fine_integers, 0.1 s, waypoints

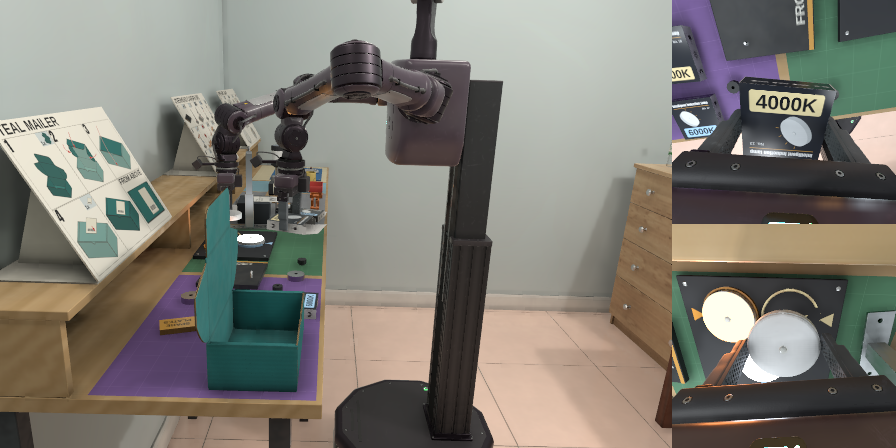R 606 -50 94, -2 8 -100, 12 -99 -8, 83. L 392 226 152, 0 0 -100, -24 -97 0, 88. Base. Camera 286 1475 504, -1 -96 -28, -100 0 3
60584,-4994,9419,-30561,-1847,160,8297,39213,22634,15225,31171,-3806,16,8810,0,0,0

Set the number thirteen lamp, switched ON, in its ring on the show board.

61722,-5275,6044,-30606,-1049,146,8089,39195,22633,15228,31167,-3804,13,8377,18,23,-2
